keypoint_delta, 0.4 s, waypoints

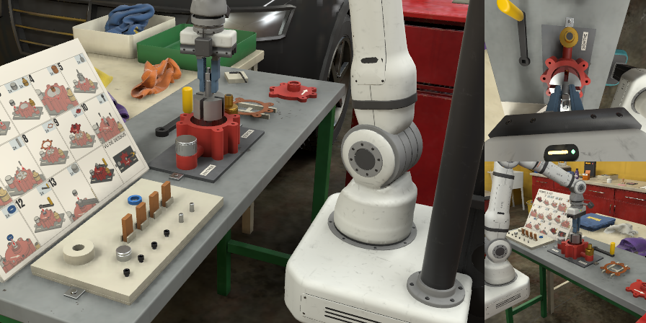R -66 426 1238, 0 100 0, 97 0 -25, 16. Camera 558, 1 44 90, 100 -1 0

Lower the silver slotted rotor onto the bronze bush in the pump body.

R502505499514500496485500504
